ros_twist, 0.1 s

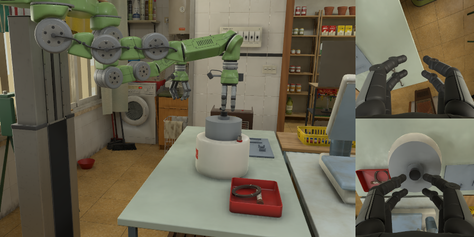R 641 122 275, 0 0 -100, -4 100 0, 33, tips 18 -25 147, 18 25 147, -18 24 146, -18 -24 146. L 334 592 231, 0 0 -100, -94 34 0, 33, tips 18 24 147, 18 -25 147, -18 -24 147, -18 24 146. Base. Camera 728 -1175 503, -22 95 -21, 97 23 1

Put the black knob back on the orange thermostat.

right_twist: {linear: {x: 0.000, y: 0.000, z: 0.000}, angular: {x: 0.00, y: 0.00, z: 0.00}}
right_gripper: {position: 0.024}
right_thumb: {thumb_x: 0.000, thumb_y: 0.012, thumb_z: 0.000}
right_index: {index_x: 0.000, index_y: -0.012, index_z: 0.000}
right_middle: {middle_x: 0.000, middle_y: -0.010, middle_z: 0.000}
right_ring: {ring_x: 0.000, ring_y: 0.010, ring_z: 0.000}
left_twist: {linear: {x: 0.000, y: 0.000, z: 0.000}, angular: {x: 0.00, y: 0.00, z: 0.00}}
left_gripper: {position: 0.033}
left_thumb: {thumb_x: 0.000, thumb_y: 0.000, thumb_z: 0.000}
left_index: {index_x: 0.000, index_y: 0.000, index_z: 0.000}
left_middle: {middle_x: 0.000, middle_y: 0.000, middle_z: 0.000}
left_ring: {ring_x: 0.000, ring_y: 0.000, ring_z: 0.000}
cmd_vel: {linear: {x: 0.000, y: 0.000}, angular: {z: 0.00}}
